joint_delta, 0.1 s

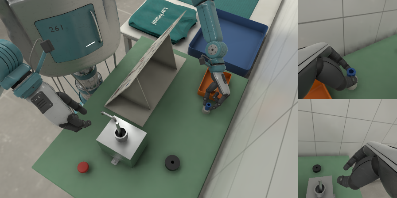R joints 57 23 -32 118 44 -99 65, 491 -74 327, 2 47 -88, 100 -3 0, 10, tips 16 29 125, 15 65 125, 6 44 74. L joints 37 66 -63 80 113 -12 9, 515 376 45, 19 -62 -76, -95 -30 0, 7, tips 16 -31 124, 16 -60 125, 7 -45 62. Torso joints 401. Base. Camera 798 -51 840, -46 24 -85, 48 88 -1

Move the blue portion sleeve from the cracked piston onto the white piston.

R500500500499500500500499t500500500i501500500m500500500 L495498506497505499492501t500501500i500499500m500501501
